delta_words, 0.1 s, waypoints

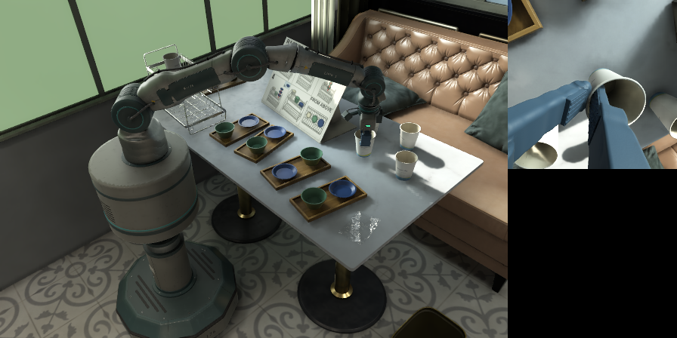R 321 871 1229, 3 99 14, 20 -14 97, 4. Base. Camera 1717, -4 62 79, 100 7 0

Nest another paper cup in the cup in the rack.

R left 71 up 56 away 47 tipaway 0 open 1 B500501500
